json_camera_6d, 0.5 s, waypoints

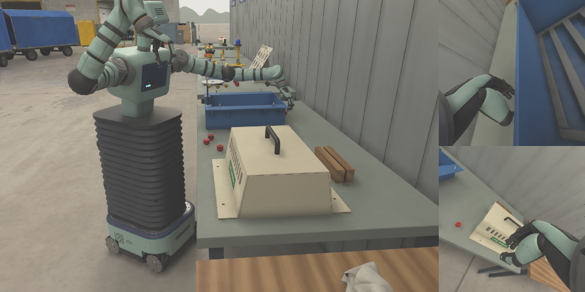R -181 -275 1038, 2 93 36, 98 6 -20, 17, tips 13 24 105, 17 54 105, 3 54 106. L 373 -218 1783, -5 90 44, -62 -37 69, 42, tips 13 -12 104, 18 -66 105, 3 -66 105. Base. Camera 507, -2 -93 -37
{"right": {"position": [-0.181, -0.275, 1.038], "rotation": [0.207, -0.358, 0.910, 0.978, 0.060, -0.198], "gripper": 0.017, "thumb": [0.013, 0.024, 0.105], "index": [0.017, 0.054, 0.105], "middle": [0.003, 0.054, 0.106]}, "left": {"position": [0.373, -0.218, 1.783], "rotation": [-0.780, 0.242, -0.576, -0.623, -0.370, 0.689], "gripper": 0.042, "thumb": [0.013, -0.012, 0.104], "index": [0.018, -0.066, 0.105], "middle": [0.003, -0.066, 0.105]}, "base": [0.000, 0.000, 0.000]}

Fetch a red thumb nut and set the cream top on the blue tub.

{"right": {"position": [-0.182, -0.275, 1.038], "rotation": [0.207, -0.358, 0.910, 0.978, 0.060, -0.199], "gripper": 0.018, "thumb": [0.013, 0.024, 0.105], "index": [0.017, 0.054, 0.105], "middle": [0.003, 0.054, 0.106]}, "left": {"position": [0.373, -0.194, 1.793], "rotation": [-0.781, 0.242, -0.576, -0.623, -0.370, 0.689], "gripper": 0.042, "thumb": [0.013, -0.012, 0.105], "index": [0.018, -0.066, 0.105], "middle": [0.003, -0.066, 0.105]}, "base": [0.000, 0.000, 0.000]}
